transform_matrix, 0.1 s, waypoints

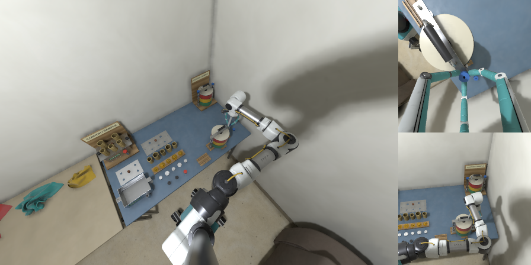R 282 -676 198, -1 1 -100, 32 -95 -1, 23, tips 0 -18 199, 15 8 199, -16 8 199. Base. Head -46 59. Camera 34 -61 1103, 36 -37 -86, -72 -69 0
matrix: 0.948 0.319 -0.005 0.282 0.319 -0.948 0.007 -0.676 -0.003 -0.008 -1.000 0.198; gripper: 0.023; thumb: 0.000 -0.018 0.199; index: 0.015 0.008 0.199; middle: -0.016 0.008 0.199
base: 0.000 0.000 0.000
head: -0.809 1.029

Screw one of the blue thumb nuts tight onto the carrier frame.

matrix: 0.945 0.327 -0.005 0.282 0.327 -0.945 0.008 -0.676 -0.002 -0.009 -1.000 0.206; gripper: 0.037; thumb: 0.000 -0.026 0.199; index: 0.022 0.012 0.199; middle: -0.022 0.012 0.199
head: -0.800 1.029
